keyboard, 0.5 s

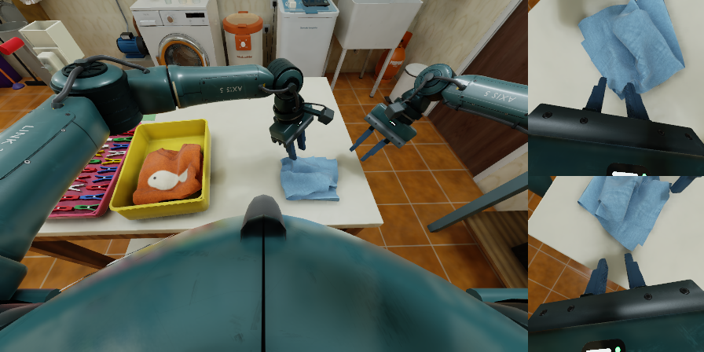R 266 411 369, -47 87 -15, -68 -25 69, 29. L 92 408 372, 26 97 -2, -65 16 -74, 31. Base. Head 0 55. Camera 1357, 0 82 57, 100 0 0

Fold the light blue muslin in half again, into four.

R> d16 f1 w2 i12 q13 j6 L> d22 i4 e18 j4
